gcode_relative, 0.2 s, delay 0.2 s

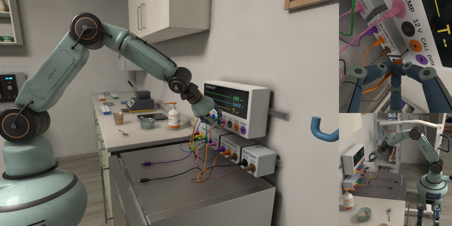R -152 -691 226, -3 -67 -74, -85 -37 37, 4, tips 0 -13 146, 4 2 142, -10 7 145. Base. Camera -850 -195 483, 90 -36 -24, -37 -93 0

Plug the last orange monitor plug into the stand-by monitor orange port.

G91 G1 X-0.5 Y-1.4 Z-0.9 A0.0 B0.0 C0.0 S0.0
M100 (thumb) 0.0 -2.9 1.1
M100 (index) 4.8 2.0 2.0
M100 (middle) -3.0 1.8 1.9
